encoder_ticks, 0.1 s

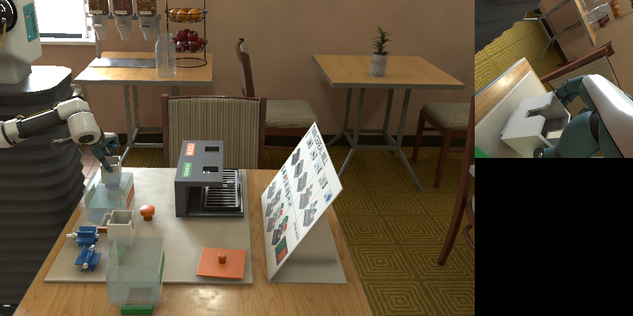R joints -14 18 123 62 -86 -90, 309 -148 850, 32 18 -93, -17 98 13, 65, tips 15 8 125, 23 87 125, 6 88 125, -10 40 63, -21 39 57. Torso joints 421. Base. Camera 658 -1543 1516, 4 91 -42, 100 -3 2
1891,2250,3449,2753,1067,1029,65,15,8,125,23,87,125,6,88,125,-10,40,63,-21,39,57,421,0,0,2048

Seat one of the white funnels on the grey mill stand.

1890,2251,3449,2754,1068,1029,50,17,41,119,22,70,124,5,69,121,-10,40,61,-20,39,56,421,0,0,2048
